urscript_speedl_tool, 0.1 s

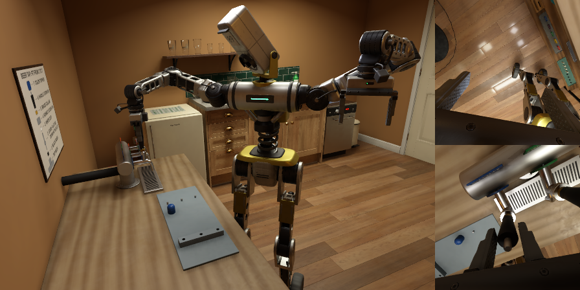R -373 373 1182, 0 100 0, -13 0 99, 33. L 416 218 765, 0 100 0, -91 0 41, 110. Base. Camera 641, -2 34 94, 100 5 0

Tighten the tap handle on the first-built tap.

speedl(in_tool([0.002, -0.002, -0.004, 0.00, 0.00, 0.00]), a=5) # right
rq_move(178) # right
speedl(in_tool([0.000, 0.000, 0.000, 0.00, 0.00, 0.00]), a=5) # left
rq_move(0) # left
set_base([0.000, 0.000, 0.00])
